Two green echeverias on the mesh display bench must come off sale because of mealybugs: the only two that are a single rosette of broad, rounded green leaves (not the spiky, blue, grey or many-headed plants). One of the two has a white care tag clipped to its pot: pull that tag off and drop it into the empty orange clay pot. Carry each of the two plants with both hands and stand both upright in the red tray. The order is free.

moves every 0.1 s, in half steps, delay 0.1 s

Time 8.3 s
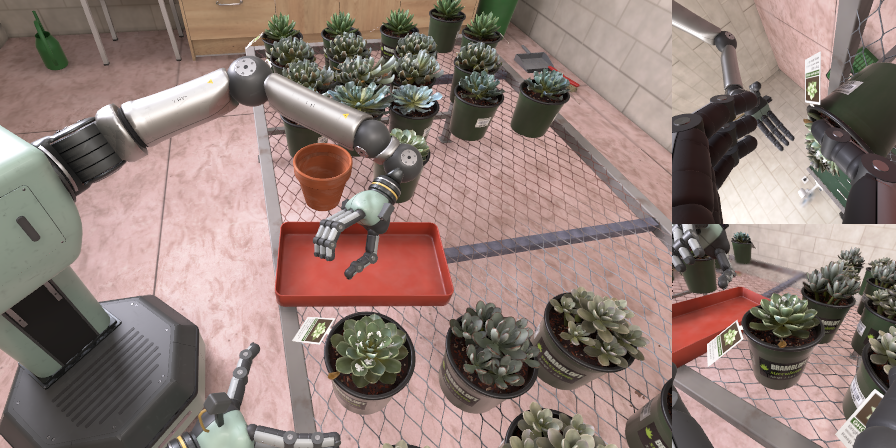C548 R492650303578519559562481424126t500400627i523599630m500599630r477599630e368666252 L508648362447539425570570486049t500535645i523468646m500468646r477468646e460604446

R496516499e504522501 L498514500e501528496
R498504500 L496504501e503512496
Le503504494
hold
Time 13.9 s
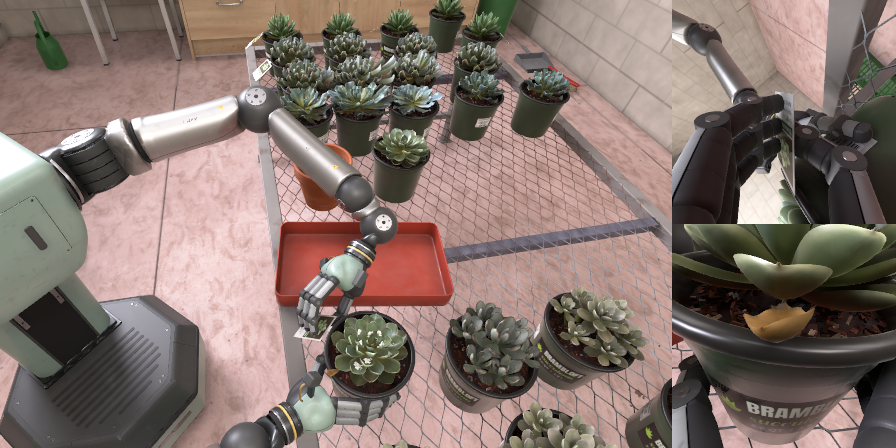C548 R519679322579518559562482423126t500426645i523580643m500571645r477565647e387672275 L497670341447538424570570486000t500506643i523492645m500492645r477493646e463618441

R498516500 L489472502
R498516498 L487472504
L491482505
Ri500489505r500476503 L491484503
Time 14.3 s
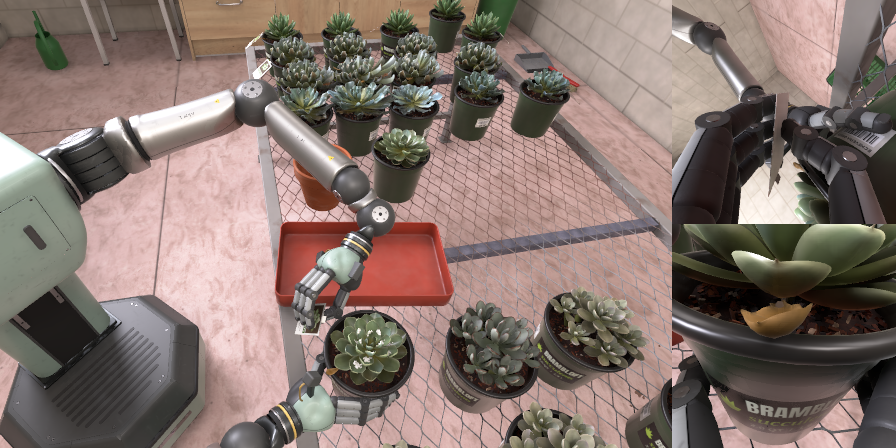C548 R519679323578518559562482424126t500426645i523579643m500571645r477565647e387672276 L495665342447539424571569486000t500504642i523492645m500493645r477494646e462616444

L494488501
hold
hold
Ri500490504
hold
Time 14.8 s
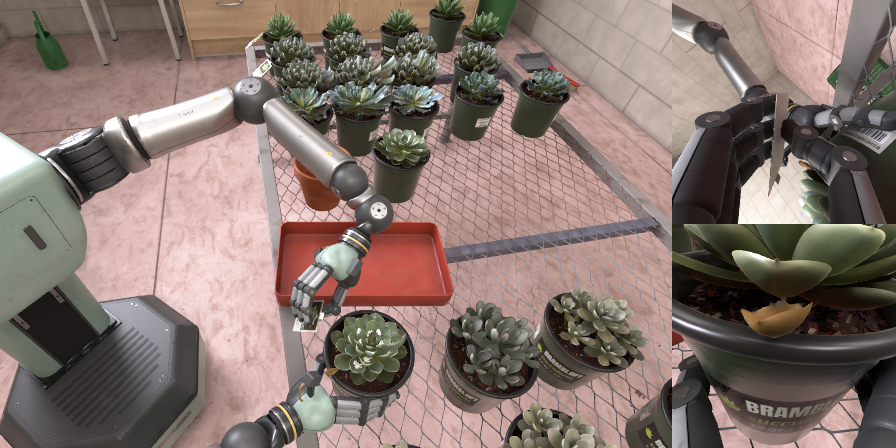C548 R519679323578518559562482424126t500426645i523580643m500571645r477565647e387672276 L495663343447539424571569486000t500504642i523492645m500493646r477494646e461615445

L500498500
L502498500
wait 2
Rt500538507i500492504m500473505r500475503
hold
L497486506
R498512498 L495464517
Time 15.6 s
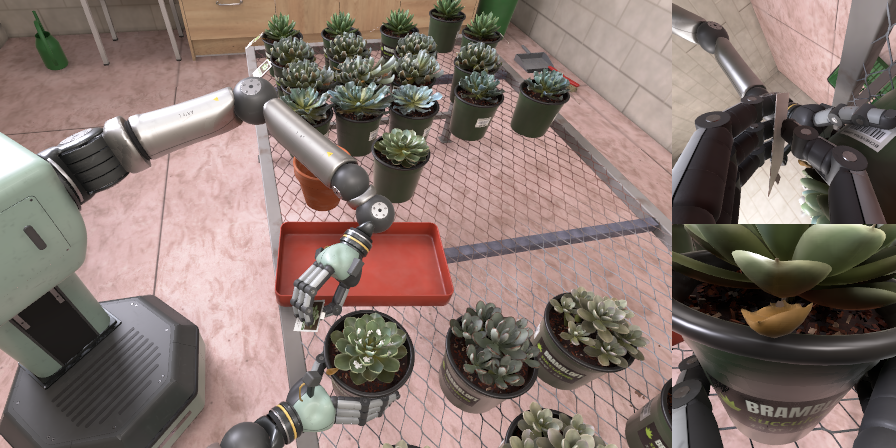C548 R519679323578518559562482424126t500426645i523580643m500571645r477565647e387672276 L495663343447538424571569486000t500504642i523492645m500493646r477494646e461615445

R498508498 L506444523497496508500t500476485i500514493m500514493r500514493
R498504498i500492503m500472505 L528436525491490519500
R498500498e501490492 L549440524487484530500
R498498498e501490494 L565446523482478537500
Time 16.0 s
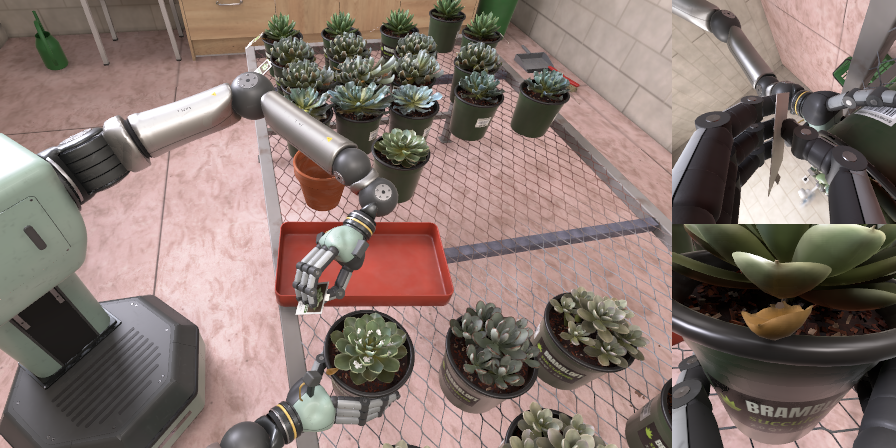C548 R519679323578518559562482424126t500426645i523581643m500571645r477565647e387672275 L496654346447535422568572486000t500504642i523492645m500493645r477494646e460615449

R498496498 L563458535485472542500
Ri500494503r500475503 L547470557495468542500
L530476578503466541500
L513482593513464541500
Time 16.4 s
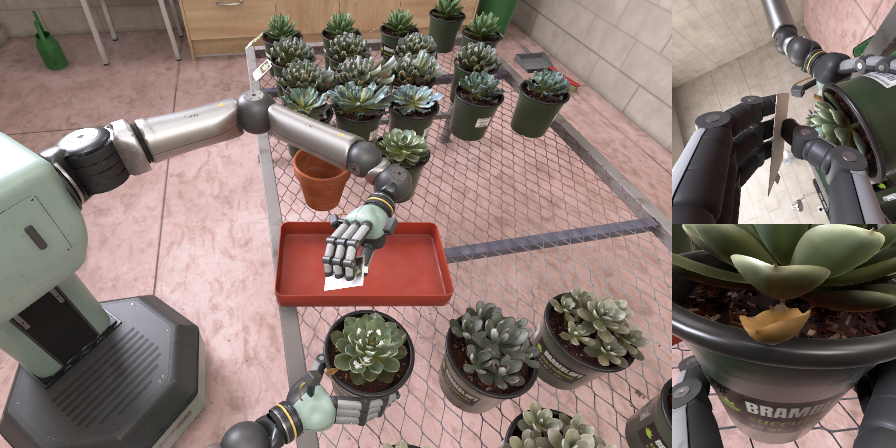C548 R519679322578519559562482424126t500425645i523580643m500571645r477564647e387671274 L511643355458511410544589490000t500504642i523492645m500493646r477494646e458628454

L504488598518464539500
Ri500495502r500474503 L502490600518464539500
L499494603517464541500
L493492600515464543500
